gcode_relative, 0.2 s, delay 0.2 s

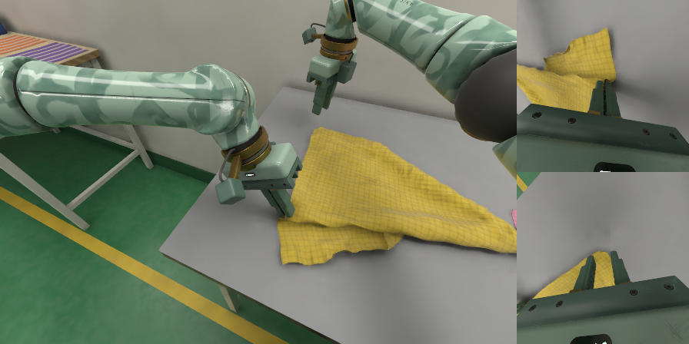R 740 -156 210, 2 1 -100, 71 -70 1, 27. L 467 -47 172, -20 -46 -86, 36 78 -51, 2. Base. Head 0 48. Camera 268 0 489, 67 0 -74, 0 -100 0

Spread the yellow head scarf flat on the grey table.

T1 G91 G1 X-29.6 Y-10.0 Z8.4 A0.3 B0.6 C-5.8 S27.0
T2 G91 G1 X0.0 Y0.0 Z0.0 A0.0 B0.0 C0.0 S5.0
